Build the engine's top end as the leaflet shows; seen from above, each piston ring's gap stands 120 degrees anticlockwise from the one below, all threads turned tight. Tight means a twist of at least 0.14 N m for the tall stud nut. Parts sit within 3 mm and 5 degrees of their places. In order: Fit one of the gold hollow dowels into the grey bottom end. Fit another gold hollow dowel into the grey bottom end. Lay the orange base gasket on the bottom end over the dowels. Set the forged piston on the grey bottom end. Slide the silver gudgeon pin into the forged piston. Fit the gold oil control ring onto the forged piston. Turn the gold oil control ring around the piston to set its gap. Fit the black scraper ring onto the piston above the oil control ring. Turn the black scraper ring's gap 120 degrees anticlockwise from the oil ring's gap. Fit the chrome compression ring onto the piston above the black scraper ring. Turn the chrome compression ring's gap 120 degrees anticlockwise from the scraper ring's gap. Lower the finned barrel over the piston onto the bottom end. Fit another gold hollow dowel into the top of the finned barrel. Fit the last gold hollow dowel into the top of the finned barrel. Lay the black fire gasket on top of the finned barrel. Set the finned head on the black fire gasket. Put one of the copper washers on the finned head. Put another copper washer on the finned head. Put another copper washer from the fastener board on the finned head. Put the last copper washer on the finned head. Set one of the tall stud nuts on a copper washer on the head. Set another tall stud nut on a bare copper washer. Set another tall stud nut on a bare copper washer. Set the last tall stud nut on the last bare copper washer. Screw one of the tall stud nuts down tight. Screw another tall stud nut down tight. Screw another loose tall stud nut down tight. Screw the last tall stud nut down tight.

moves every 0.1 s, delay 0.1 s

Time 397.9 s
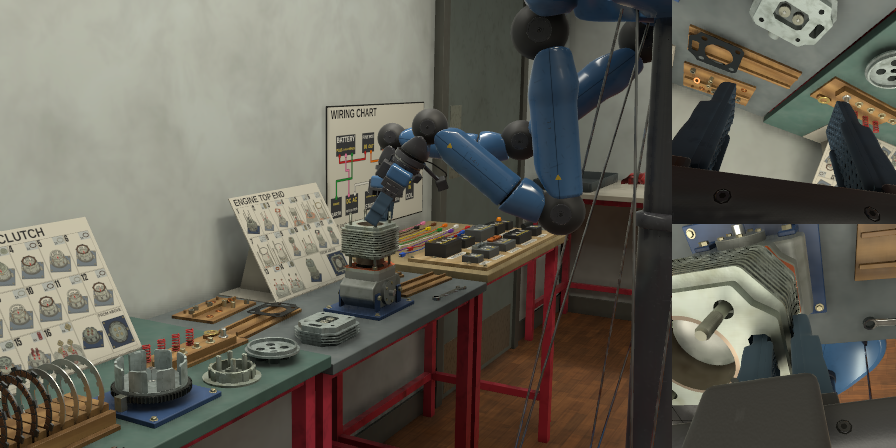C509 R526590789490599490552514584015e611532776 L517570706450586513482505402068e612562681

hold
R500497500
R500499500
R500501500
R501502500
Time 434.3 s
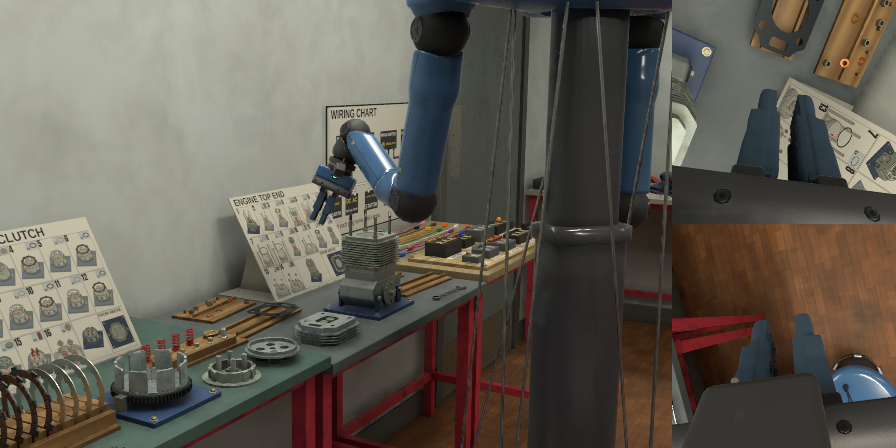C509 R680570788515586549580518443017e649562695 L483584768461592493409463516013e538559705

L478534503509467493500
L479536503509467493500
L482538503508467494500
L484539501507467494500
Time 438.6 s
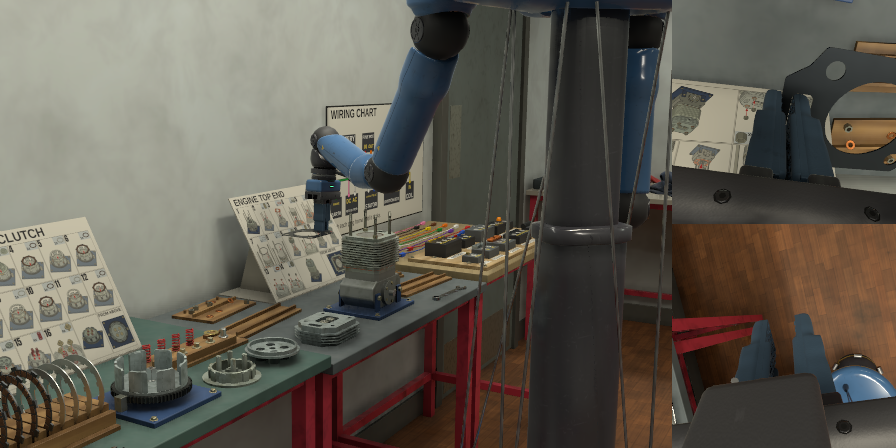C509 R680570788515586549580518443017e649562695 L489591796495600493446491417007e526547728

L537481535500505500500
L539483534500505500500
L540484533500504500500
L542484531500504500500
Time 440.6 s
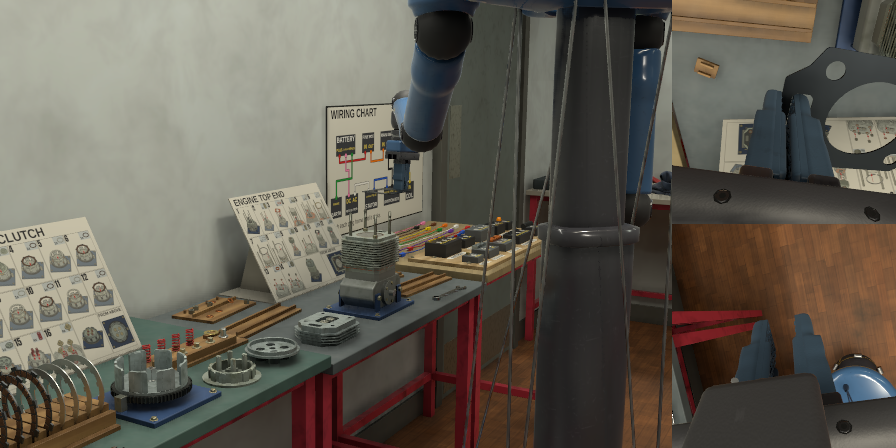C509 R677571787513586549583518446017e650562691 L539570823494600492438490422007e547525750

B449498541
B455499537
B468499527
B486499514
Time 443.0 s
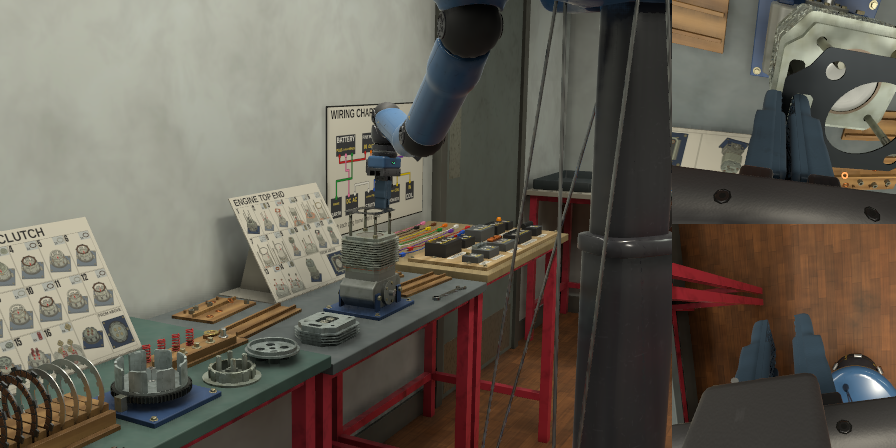C509 R668570771507586551589518458017e655562674 L526577790495600493449491415007e544525716

hold
L499500499
hold
hold
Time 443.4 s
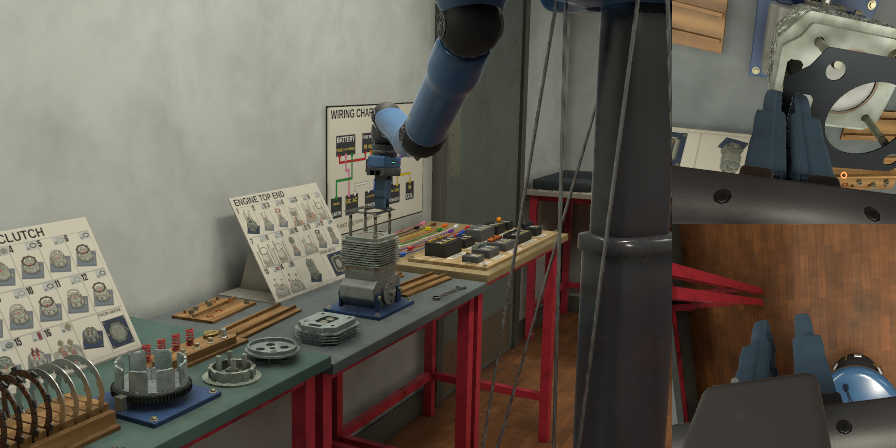C509 R668570771507586551589518458017e655562674 L526577790495600493449491415007e544526716

hold
L501501498
L501504497499500501500
L501508497
L501512499
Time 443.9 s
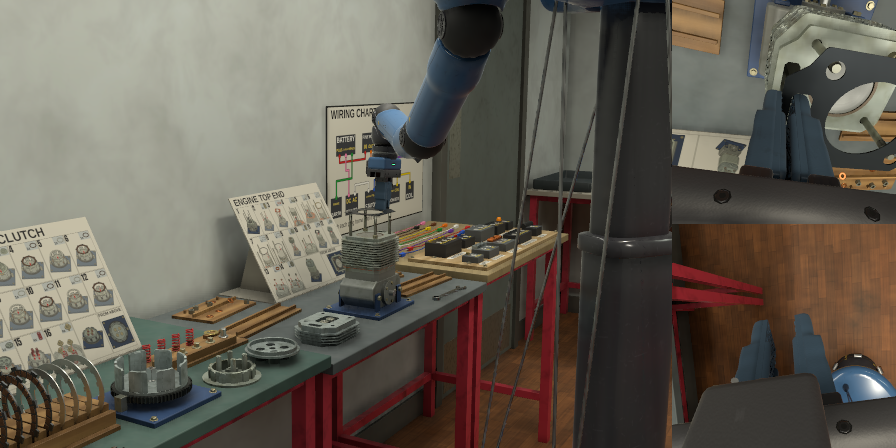C509 R668570771507586551589518458017e655562674 L526578789495600492449490415007e544526715

L500517500
L500520500
L500518499
L500513499
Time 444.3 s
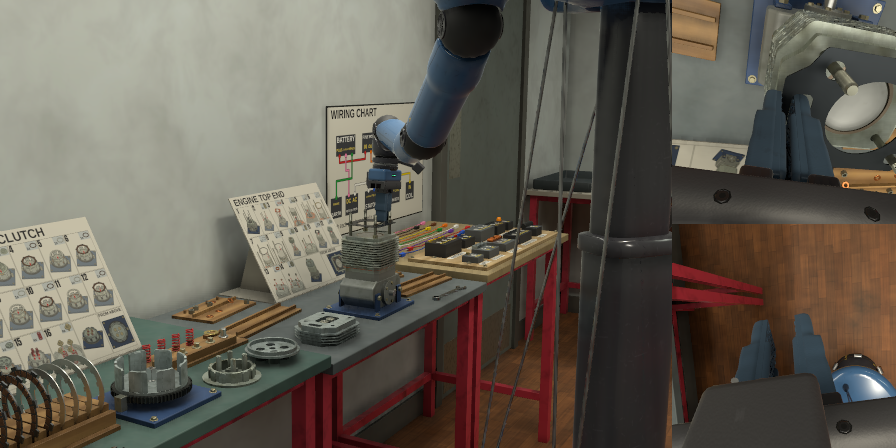C509 R668570771507586551589518458017e655562674 L526586789494599491449490415007e544527715

L500507500
hold
hold
L500499499
hold
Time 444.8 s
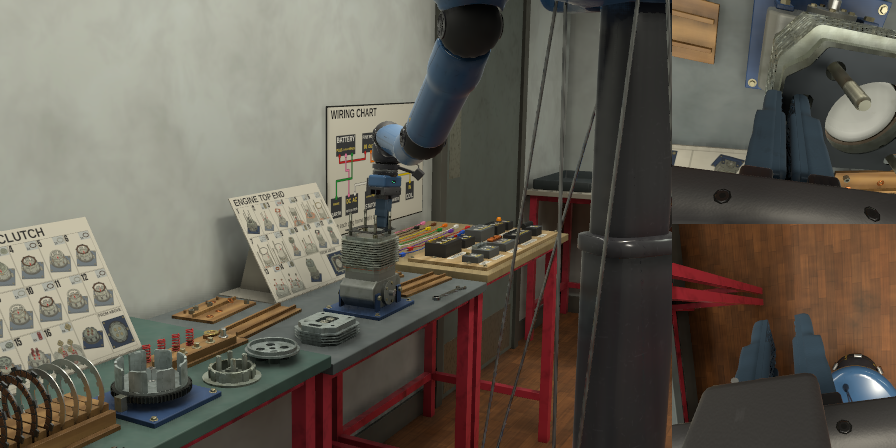C509 R668570771507586551589518458017e655562674 L526589789494600492449490415007e544527715

hold
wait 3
L500500501
hold
hold
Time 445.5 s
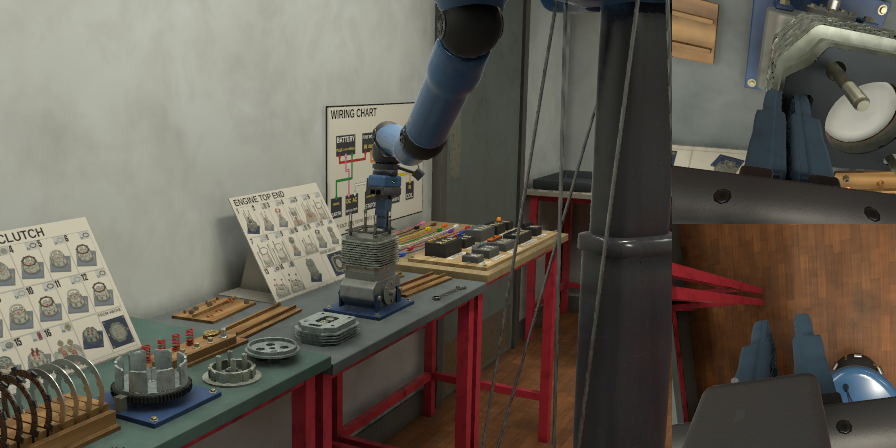C509 R668570771507586551589518458017e655562674 L526589789494599492449490415007e544527715

hold
L500501500
L500503499501500500500
L500504499
L500505500
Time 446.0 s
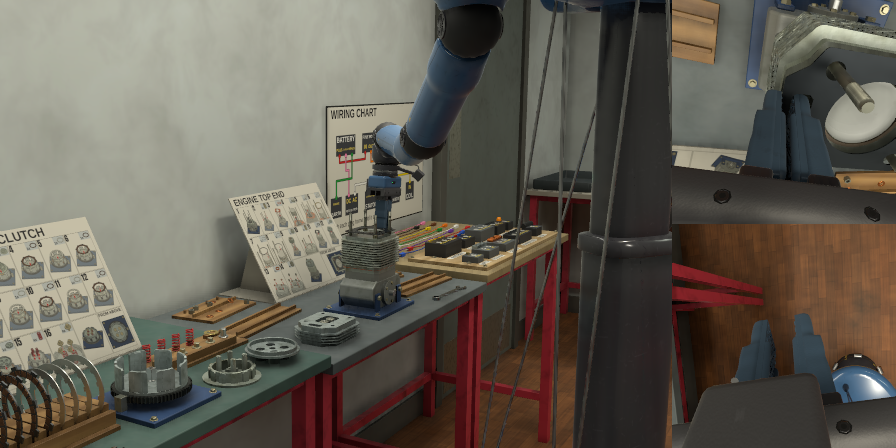C509 R668570771507586551589518458017e655562674 L526590789494600492449490415007e544527715

hold
hold
L500501499500500500510
L500501499500500500506
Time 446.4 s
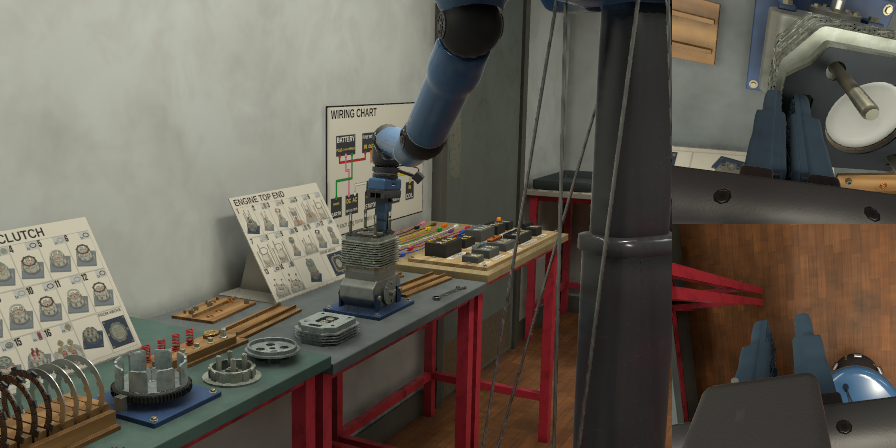C509 R668570771507586551589518458017e655562674 L526591789494600493449491415007e544527715

hold
hold
hold
hold
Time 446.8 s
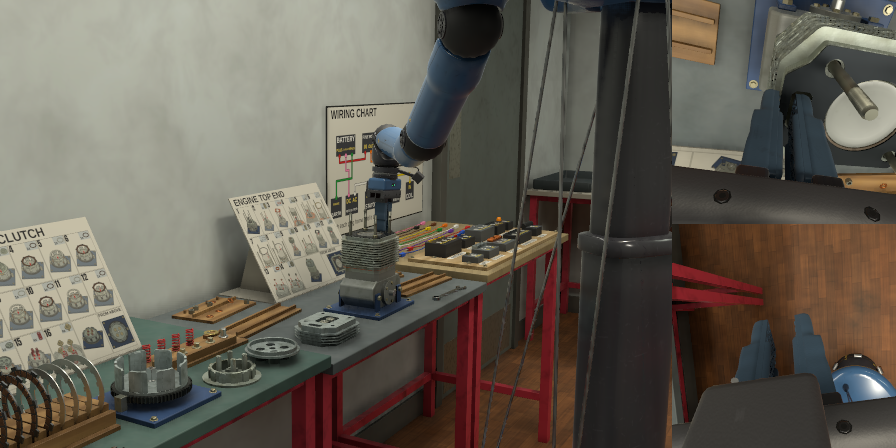C509 R668570771507586551589518458017e655562674 L526591789495600493449491415013e544527715

hold
hold
L500490500
L500479500
L500471500
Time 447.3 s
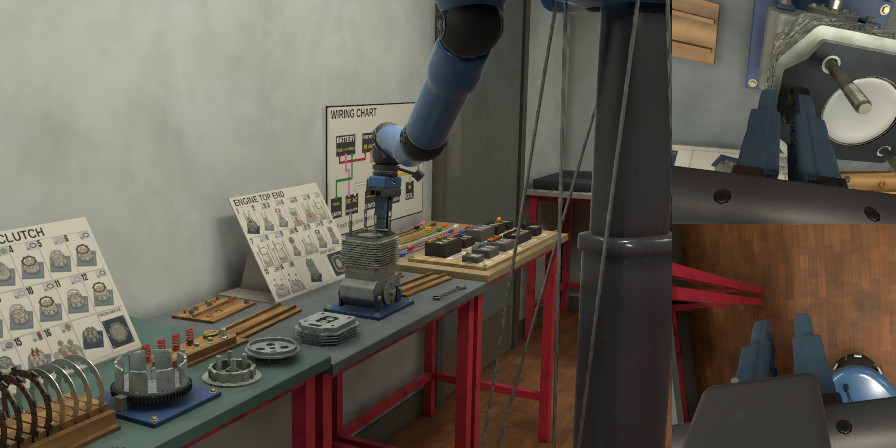C509 R668570771507586551589518458017e655562674 L526590789494600493449491415013e544527715

L500468500500500500505
L496468498
L491472494501500499500
L484481483505500500500
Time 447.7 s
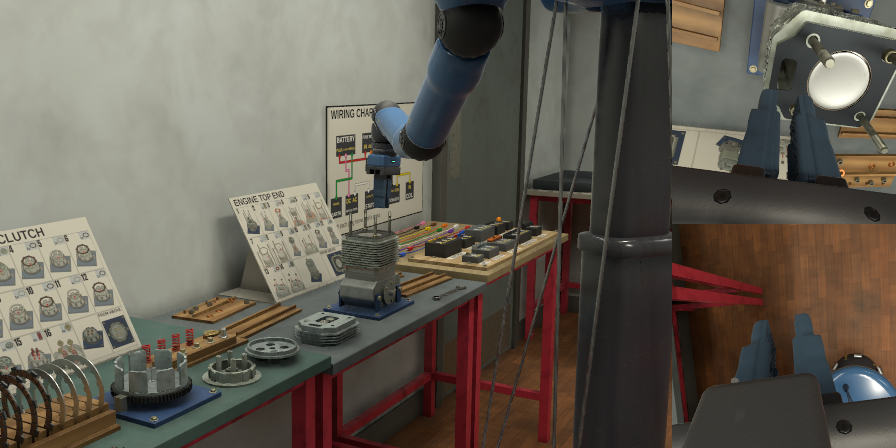C509 R668570771507586551589518458017e655562674 L525575788495600493449492415015e544527715

L479491471509500501500
L477500462511501501500
L477506457511501502500
L477511455508500502500
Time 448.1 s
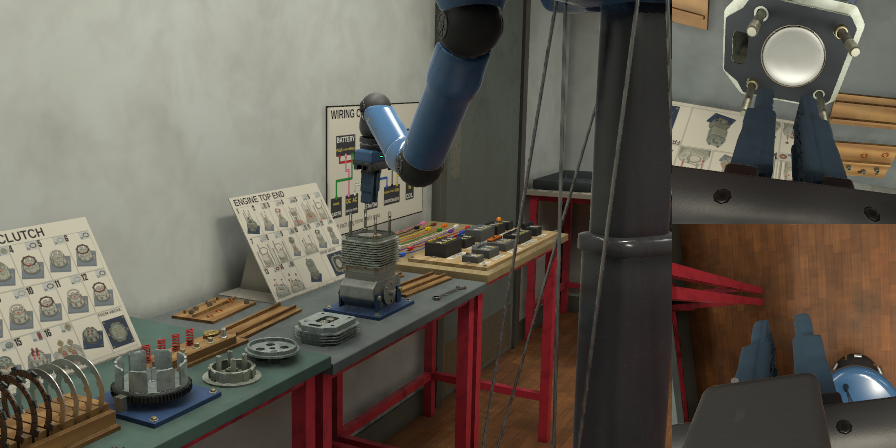C509 R668570771507586551589518458017e655562674 L516572775493599508448503415018e541540702

L478514455504500502500
L479516455
L480518455
L481519455
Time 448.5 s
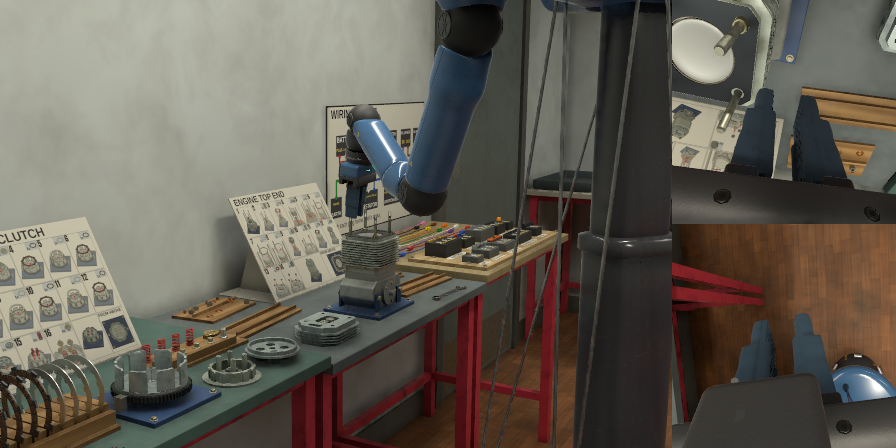C509 R668570771506586551589518458017e655562674 L507578755491599514448507415018e541553682

L481520455498499500500
L482522455496499499500
L483523455494500498500
L483525455493500497500
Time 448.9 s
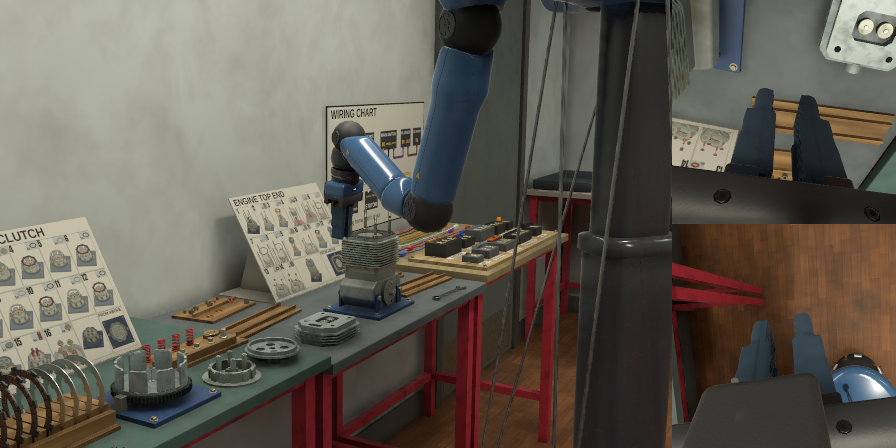C509 R668570771507586551589518458017e655562674 L499587734492599510448505414018e543558668

L484526457493500495500
L484528458494500495500
L484529460496500497500
L485532462
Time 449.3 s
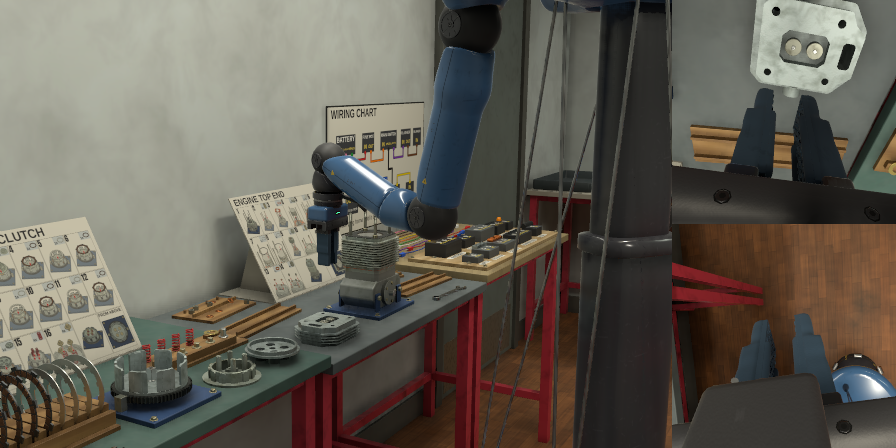C509 R668570771507586551589518458017e655562674 L491599715499600501448500414018e544561659

L485533465
L487535470
L489535477
L493529486
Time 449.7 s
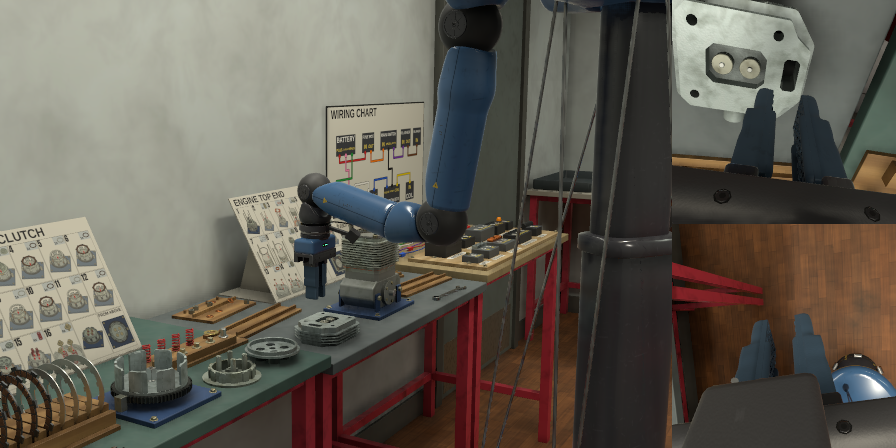C509 R668570771506586551589518458017e655562674 L485615700500600500449500414018e548562652

L496520493
L498510498
L499502500500499500500
L500499500
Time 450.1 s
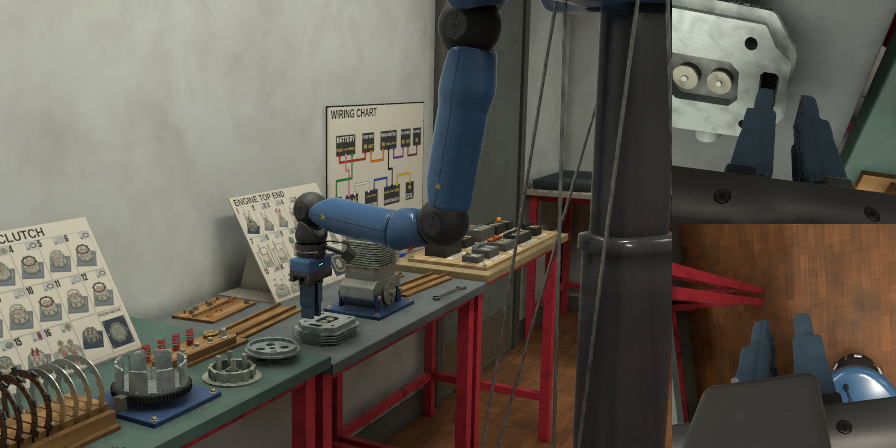C509 R668570771507586551589518458017e655562674 L484622698500600500448500414018e549562650

L500499500500500500500
L500501500
L500507500
L501512499
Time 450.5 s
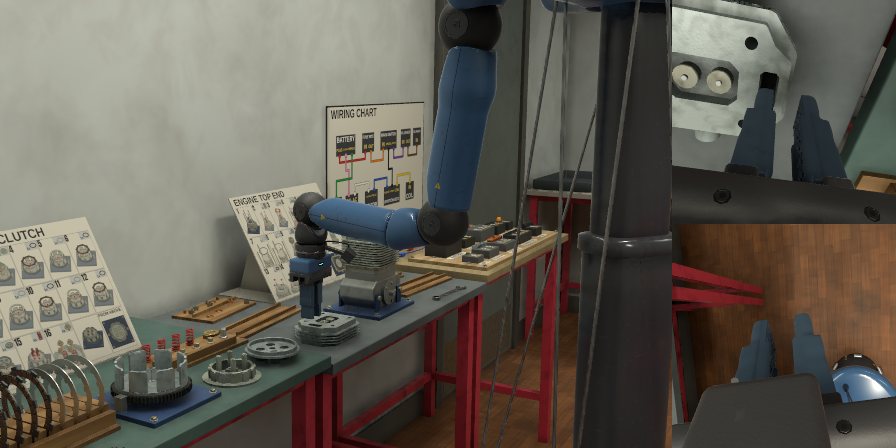C509 R668570771507586551589518458017e655562674 L484623698500600500449500414018e548562651

L501514499
L500514499500499500500
L500514500
L500513500
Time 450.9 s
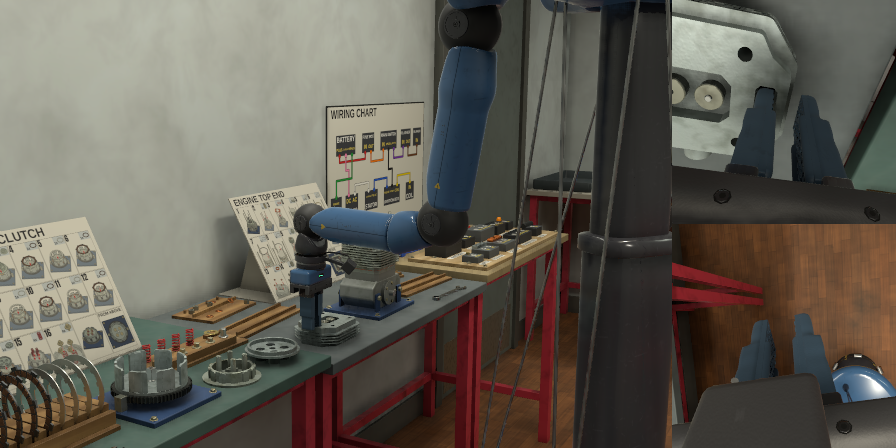C509 R668570771507586551589518458017e655562674 L484629697500600500450500414018e548562651

L500512500
L500510500
L500505500
hold
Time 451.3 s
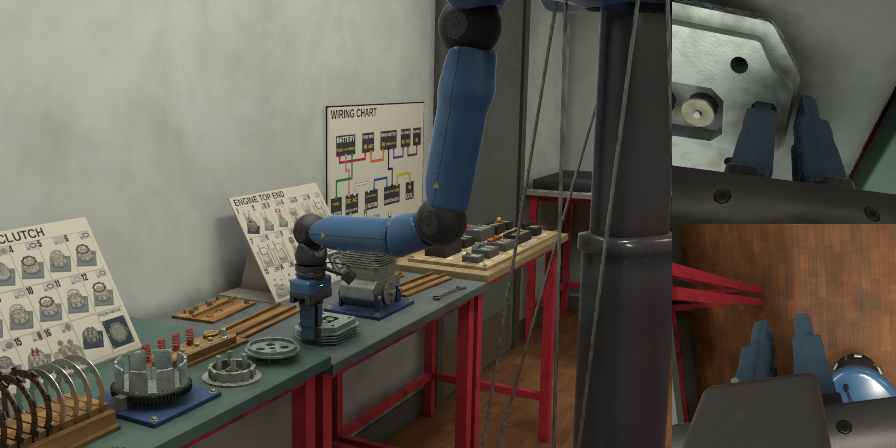C509 R668570771507586551589518458017e655562674 L484634697500600500450500414018e548562651

hold
L501500500500500500494
hold
hold
L500500499500500500496
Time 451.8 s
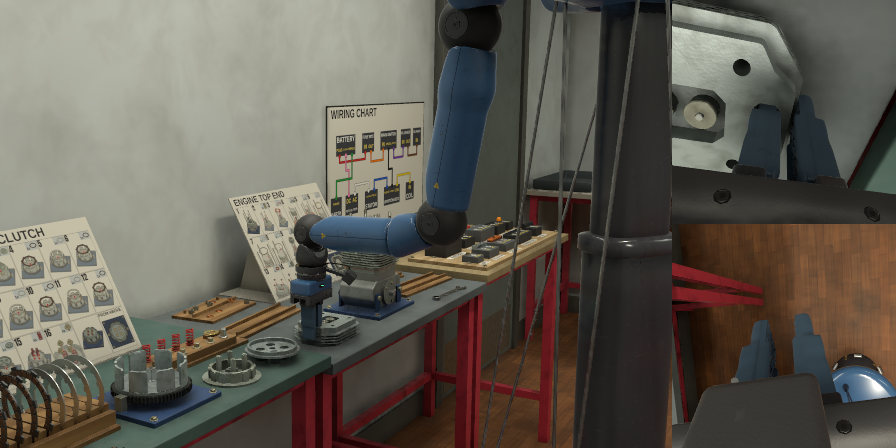C509 R668570771507586551589518458017e655562674 L484634698500600500450500414012e548562651

hold
hold
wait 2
L500498500505500497500
L500496500510500494500
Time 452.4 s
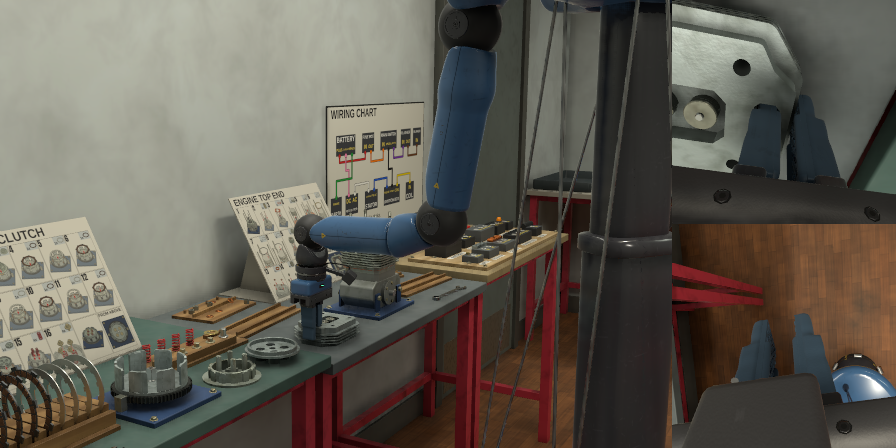C509 R668570771507586551589518458017e655562674 L484634697501600501450501414012e548562651

L500491501511500494500
L500485502510501495504
L500479504507502497504
L500476507503505499500
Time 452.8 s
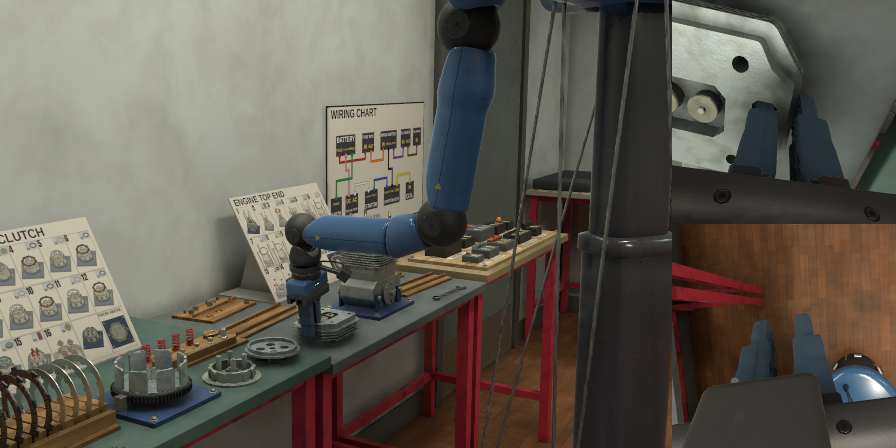C509 R668570771507586551589518458017e655562674 L484631698508599513449516415015e548562650

L498474514501513500500
L497476522501521501504
L497477526501524502500
L498476527501525501500
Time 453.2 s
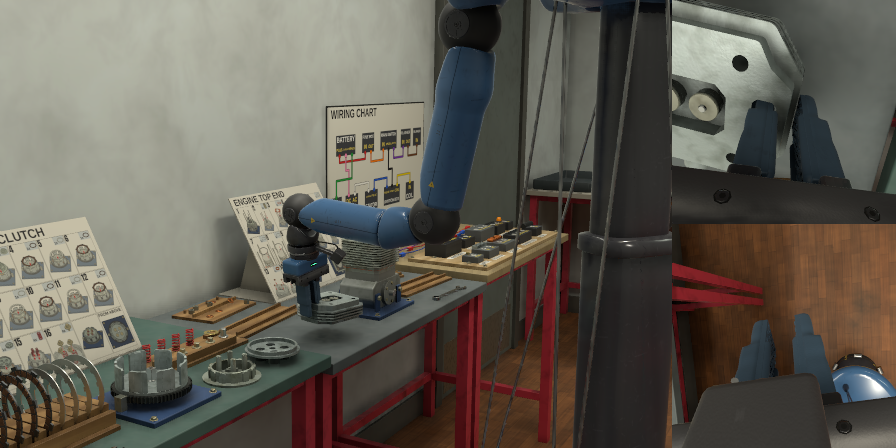C509 R668570771507586551589518458017e655562674 L483622705509599511430514430016e545561653

L500474527501525501500
L501473526501525501500
L502473525501525501500
L502473524500525500500
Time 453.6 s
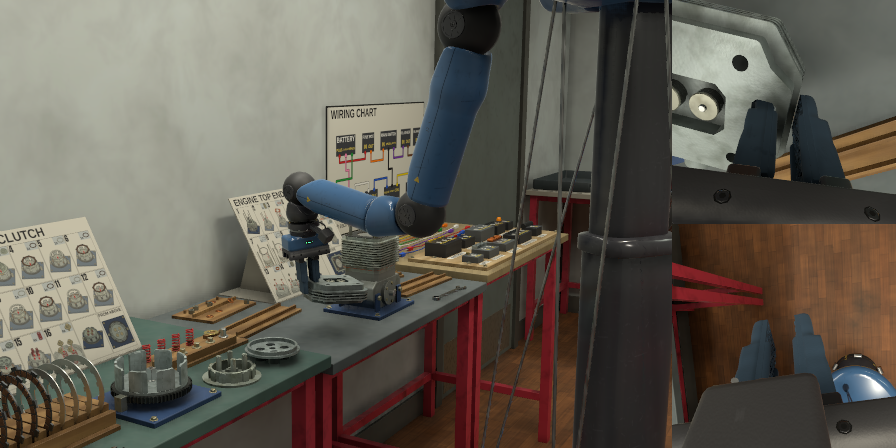C509 R668570771507586551589518458017e655562674 L482611717508599506408510463016e539559660

L503474523500524500500
L503474523500524500500
L504475522500525500500
L505475521500525499500
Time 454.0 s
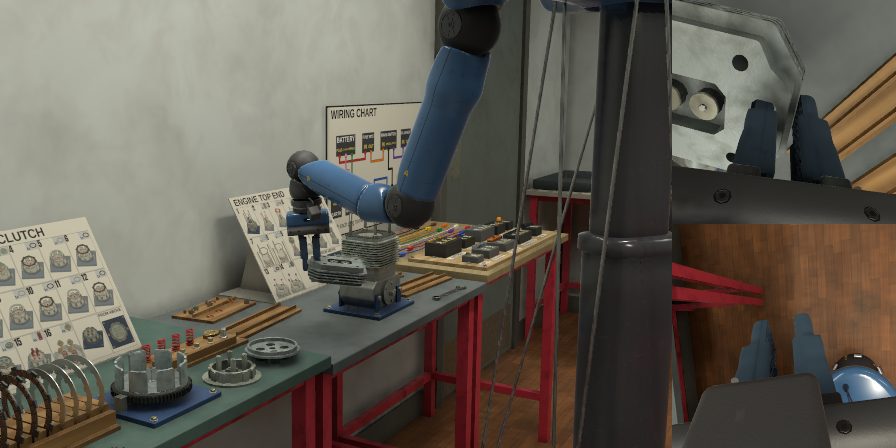C509 R668570771507586551589518458017e655562674 L483601727507600501400507501016e534556668

L505476520501524500500
L505476520502524502500
L505477520502524503500
L505477520503524504500
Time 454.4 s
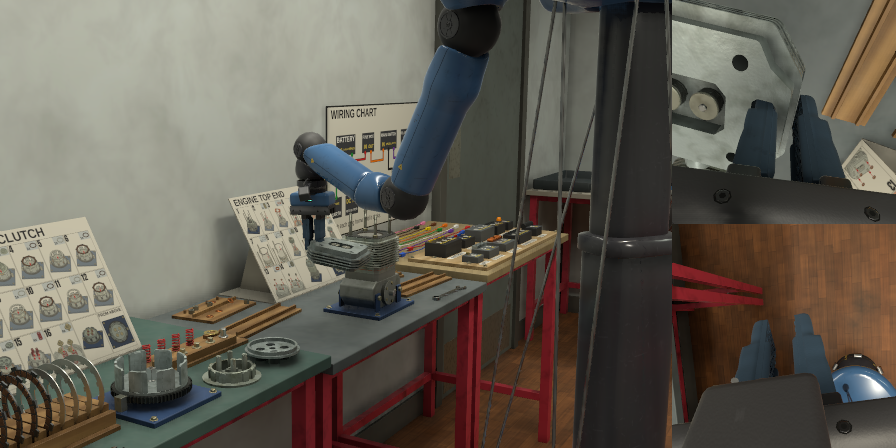C509 R668570771507586551589518458017e655562674 L485592737503600501408503539016e532553675

L506477519503524504500
L507478519502524504500
L507478519502524505500
L507478519502524505500
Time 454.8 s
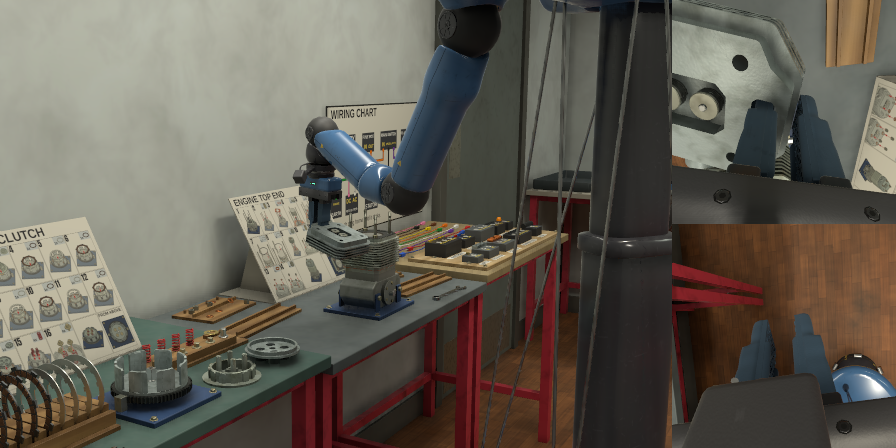C509 R668570771507586551589518458017e655562674 L487583746495600505430493571016e533552680

L508479518500524505500
L508479518499524505500
L508479518499524505500
L510480518498524505500
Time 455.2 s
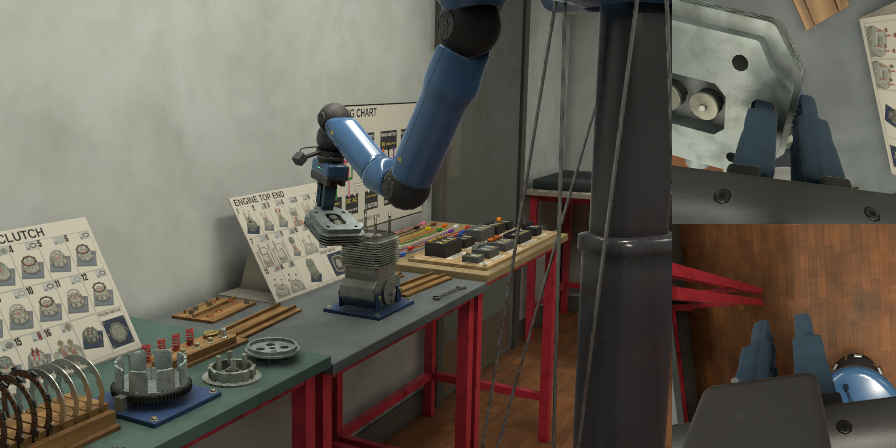C509 R668570771507586551589518458017e655562674 L490575755488599510462486592016e534550684

L511480519498524505500
L512480519497524505500
L513480520496524506500
L515481521496524506500
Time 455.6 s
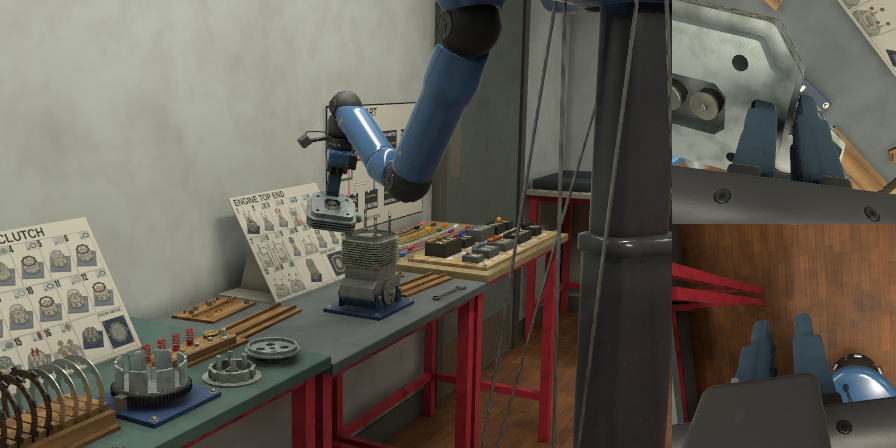C509 R668570771507586551589518458017e655562674 L494568764484598513501487599016e535547690

L518481522496524505500
L521482523495524505500
L527485527494523504500
L534490529492520502500
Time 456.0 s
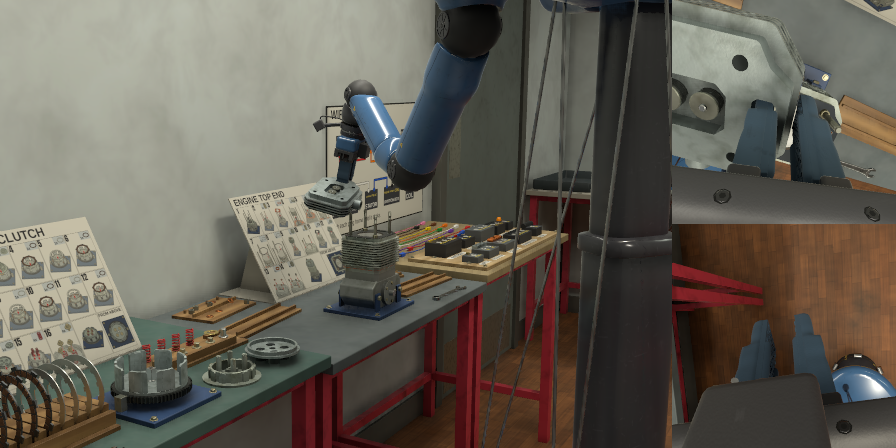C509 R668570771507586551589518458017e655562674 L502561775482597514538493592016e537542698

L538498527489512499500
L540505524487504497500
L535510516484500496500
L527512509483499497500
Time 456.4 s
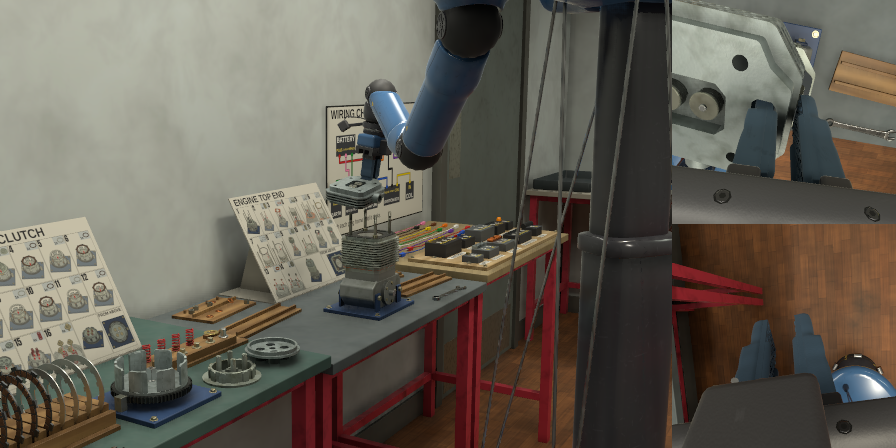C509 R668570771507586551589518458017e655562674 L519563787488599501552505585016e542532710

L519510504487499498500
L513506501492499500500
L506502499496499501500
hold
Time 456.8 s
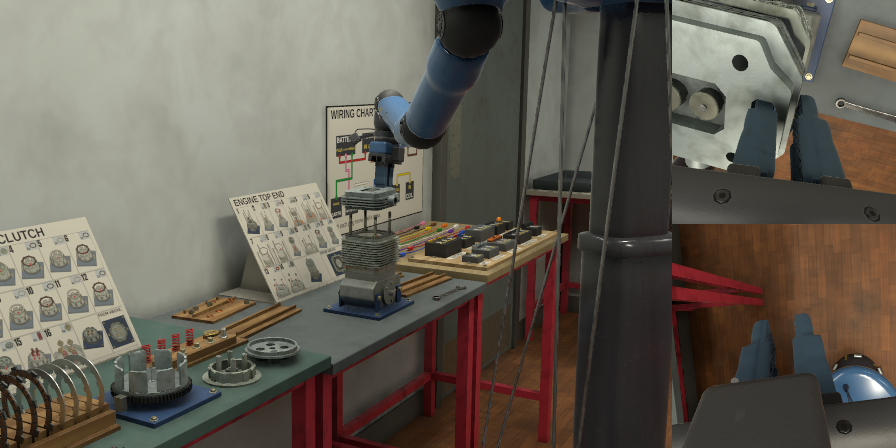C509 R668570771507586551589518458017e655562674 L527569789492599485551517584016e545521719

L501495498
L501495498498500501500
L501497498
L500500498497500502500
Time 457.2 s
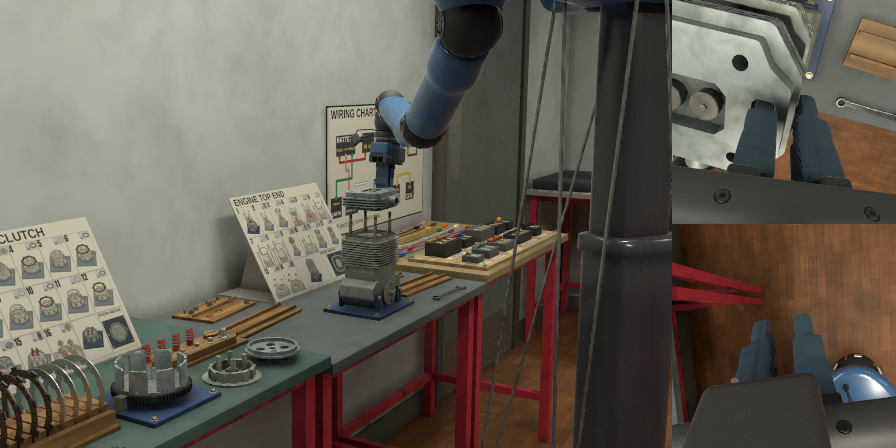C509 R668570771507586551589518458017e655562674 L527569789492599485551517584016e545521719

L499503497497501504500
L500501498
hold
hold
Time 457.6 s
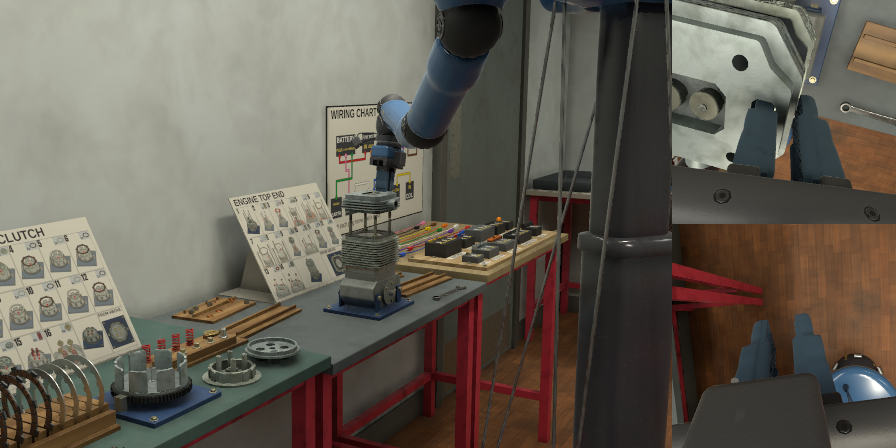C509 R668570771507586551589518458017e655562674 L527571789490598484551519584016e546521719

hold
L500496498498500502500
hold
L501497498
L501499499
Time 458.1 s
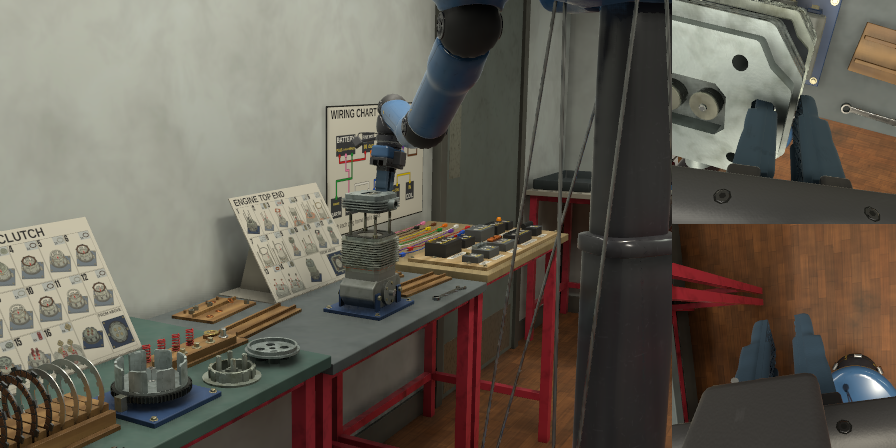C509 R668570771507586551589518458017e655562674 L527571789489598484551520584016e546521720

L500501499
L500501498
L500502497
L500502498498499501500
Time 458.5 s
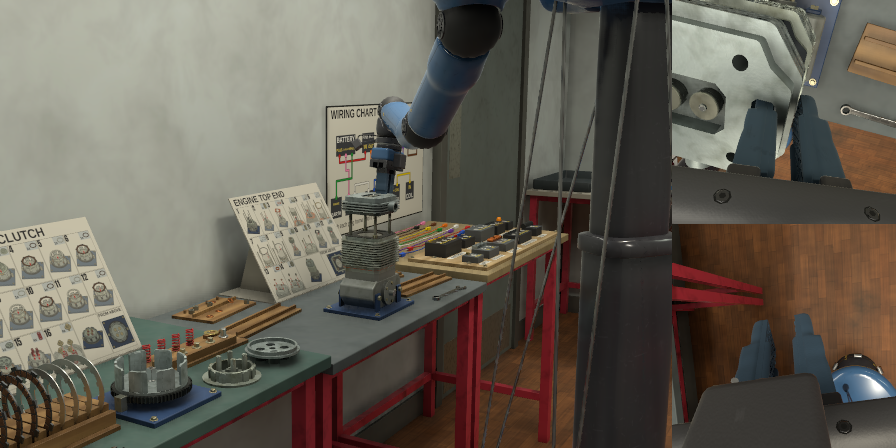C509 R668570771507586551589518458017e655562674 L527573789489598484551520584016e546521719

L500501498
L500501499
L501502498
L501501498
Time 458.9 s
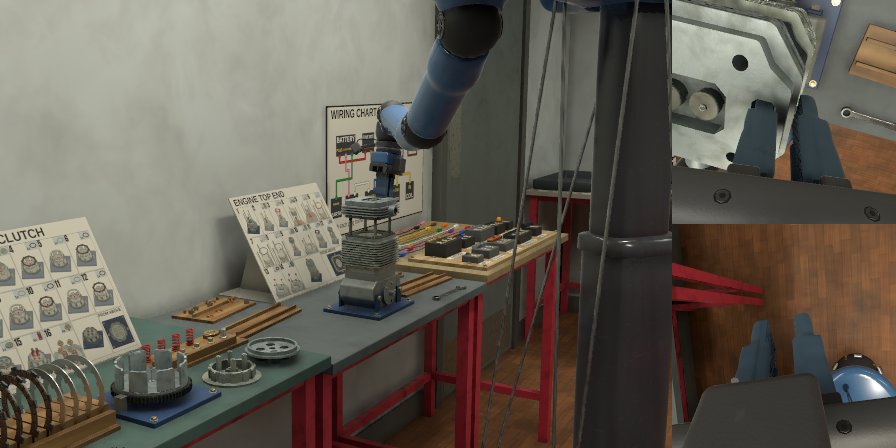C509 R668570771507586551589518458017e655562674 L526576789489598483550520584016e546521719

L501501498
L500501498
L500502498
L500503498
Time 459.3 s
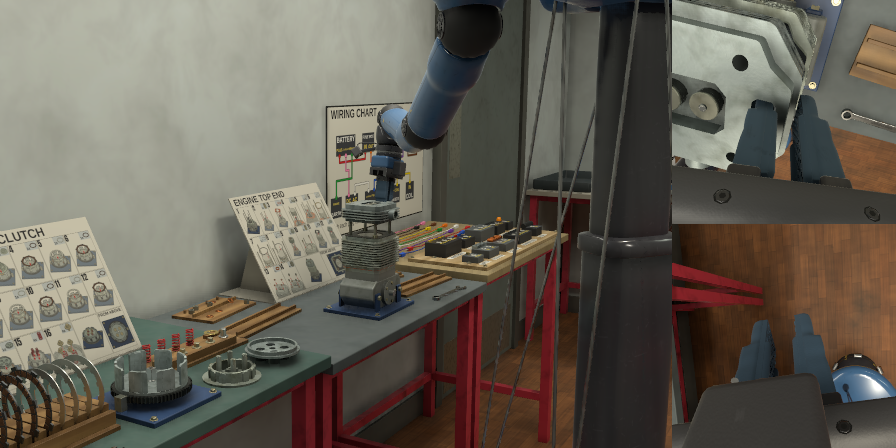C509 R668570771507586551589518458017e655562674 L527578789489598483550520584016e546521719

L500503498
L500504498
L500505498
L499508498
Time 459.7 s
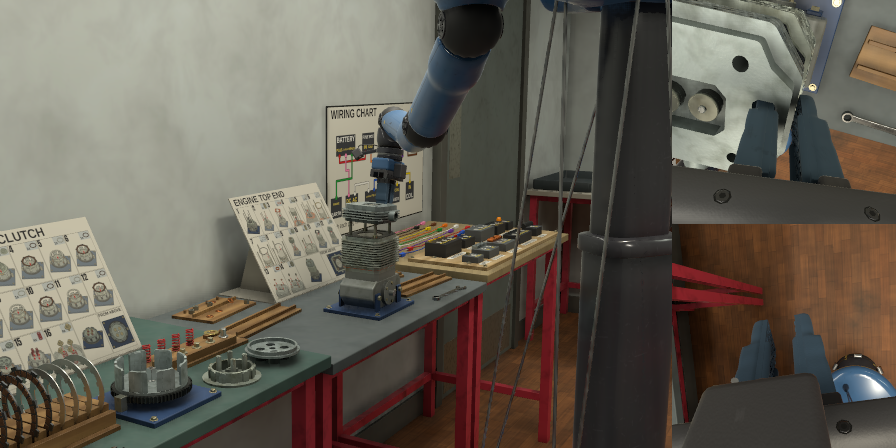C509 R669570771507586551589518458017e655562674 L527579789488598483550521584015e546520720

L499510497
L500498501498500501500
hold
hold
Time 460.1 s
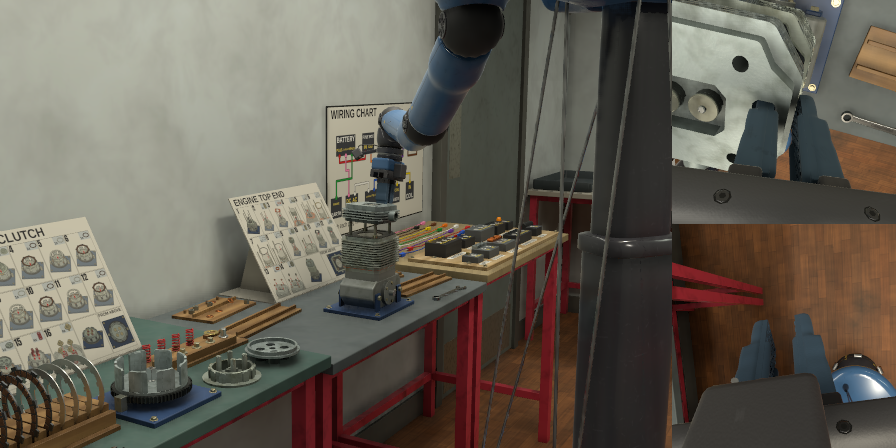C509 R669570771506586551589518458017e655562674 L527579789488598483550521584015e546519720

L500496501
hold
hold
hold
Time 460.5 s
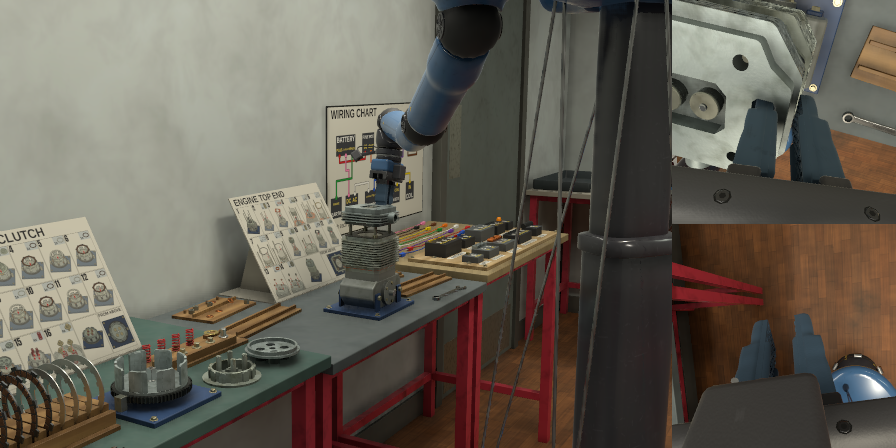C509 R668570771507586551589518458017e655562674 L526580789489598483550521584016e546519720

L501494501
L501492500
L501491500
L501491500
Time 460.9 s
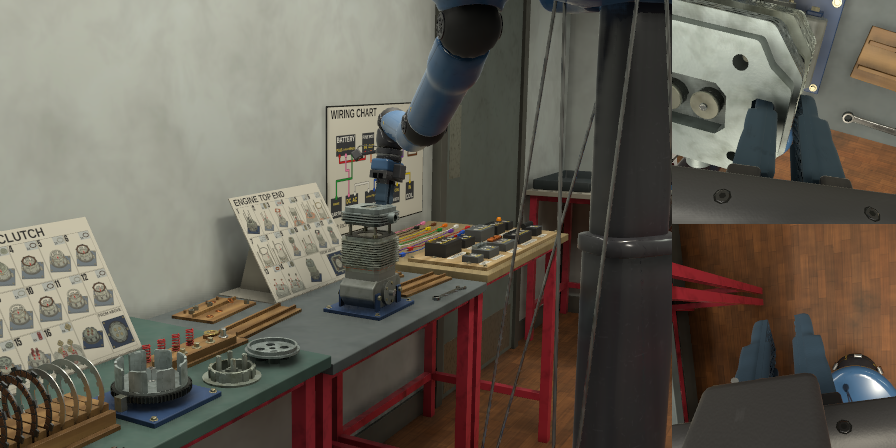C509 R668570771507586551589518458017e655562674 L526579789489598483551521584016e546520720

L501492500
hold
hold
hold
